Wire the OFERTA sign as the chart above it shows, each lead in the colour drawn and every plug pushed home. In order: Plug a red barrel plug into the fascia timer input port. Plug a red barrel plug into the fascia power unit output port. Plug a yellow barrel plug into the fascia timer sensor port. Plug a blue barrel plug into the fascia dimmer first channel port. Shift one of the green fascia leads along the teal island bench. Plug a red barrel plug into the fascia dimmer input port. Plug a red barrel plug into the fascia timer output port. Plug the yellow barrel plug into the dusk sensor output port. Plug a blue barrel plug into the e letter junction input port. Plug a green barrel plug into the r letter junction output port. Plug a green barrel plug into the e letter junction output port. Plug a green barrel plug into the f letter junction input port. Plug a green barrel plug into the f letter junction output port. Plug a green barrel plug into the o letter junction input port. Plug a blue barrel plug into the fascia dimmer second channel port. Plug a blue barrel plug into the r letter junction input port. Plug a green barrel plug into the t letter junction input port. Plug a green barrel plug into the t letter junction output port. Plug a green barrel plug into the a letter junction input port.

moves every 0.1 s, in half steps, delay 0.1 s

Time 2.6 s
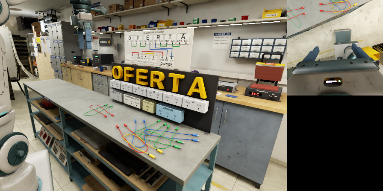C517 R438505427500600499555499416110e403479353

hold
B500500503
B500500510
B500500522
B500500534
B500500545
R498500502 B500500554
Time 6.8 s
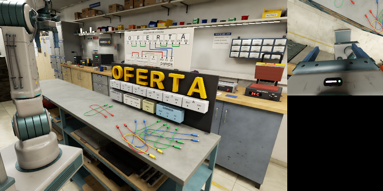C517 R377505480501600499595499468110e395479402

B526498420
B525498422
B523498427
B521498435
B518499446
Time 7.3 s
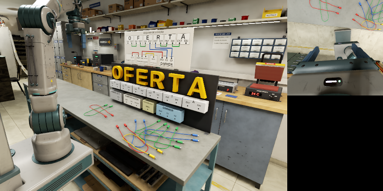C517 R411505492501600499583499444110e407479411

B514499459
B509499473
R496500499 B505500486
hold
R496500499
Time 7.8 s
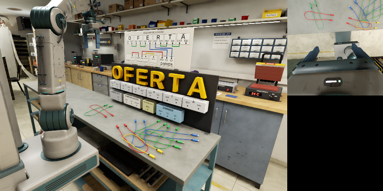C517 R425505494500600499576499435110e411479414

hold
hold
hold
R503520506500500500460
R506544515502502500460
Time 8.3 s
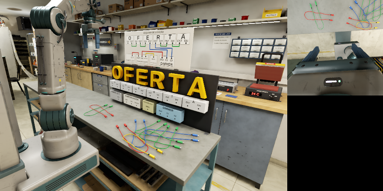C517 R424505494501600499576499435108e411479414

R513574526502512498460
R516592532505522497460
R519606537507538493500
R521610537510552489500
R521612535510562487500
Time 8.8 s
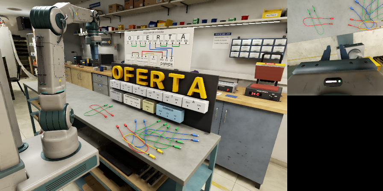C517 R428526501504600502562499422030e411479414

R519612537508566485500
R519612537506568483500
R517610537506568483500
R517610535504568482500
R517610535500568482500
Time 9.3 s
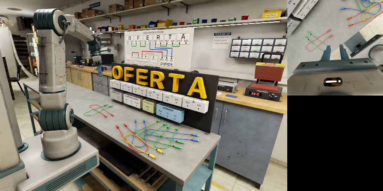C517 R433555510520598501510499400030e409481425

R517612537498568482500e466530602
R517610537496568481500
R515608536494566483500
R515610534494566485500
R517612535494562485500
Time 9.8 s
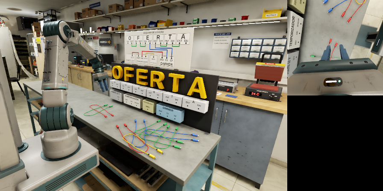C517 R437583519530594482452499412030e400493454

R518610533494554487500
R518604529493538493500
R517594521496524497500
R515574508498512498500
R510552499
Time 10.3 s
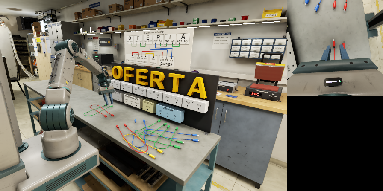C517 R442609526528590466424499435030e399510475

R506528497
hold
hold
hold
R500500500
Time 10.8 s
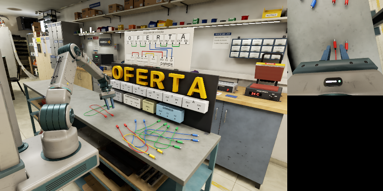C517 R443614525529590466424500436030e399512477

R503512496
R507532493498500500500
R512548489
R512552489498502500500
R510544487
R507534491
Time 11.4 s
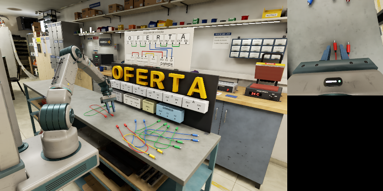C517 R445623523529589464423499436030e400517481

R505520495500500500491
R502508498
R501504496
hold
R500504498500500500480
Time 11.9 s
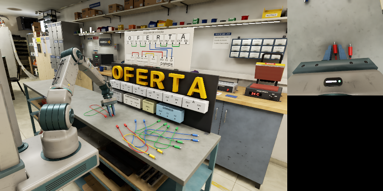C517 R446626522529589465423499436021e400517481

hold
hold
hold
R502494502
R501476508500498500500
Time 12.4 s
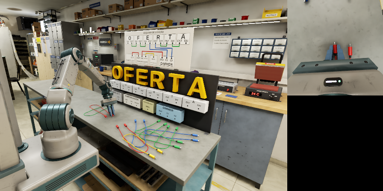C517 R446626522529589465423499436012e400517481

R495450509500488500500
R481426504500470500500
R468422496500454500500
R457432492500442500500
R459454506500436500500
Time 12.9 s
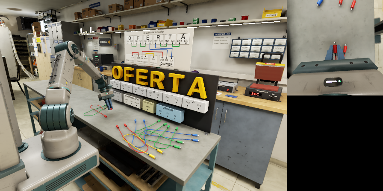C517 R440611523537589475444499417012e396506470

R469472534500434500500
R492486559500434500500
R515494571500434500500
R531498571500432500500
R539500568502432500500
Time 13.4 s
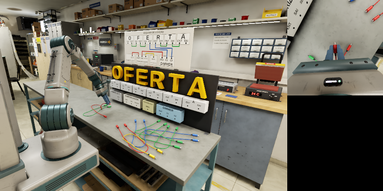C517 R439607536545589498500498400012e397503467

R543502566502434502500
R544504564502434502500
R546512565500434500500
R544518563500432500500
R544528561502438500500
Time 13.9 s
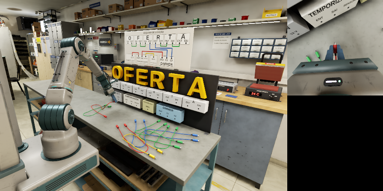C517 R450609553537590523555498416012e411504470

R547538557502450502500
R543540552500468502500
R535532541500484500500
R521520525
R509508511
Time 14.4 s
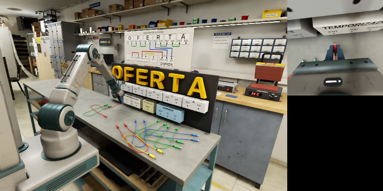C517 R460617564530590532574499433012e424512476

hold
hold
hold
R509498509500498502500
R518496519498498502500
R520496519
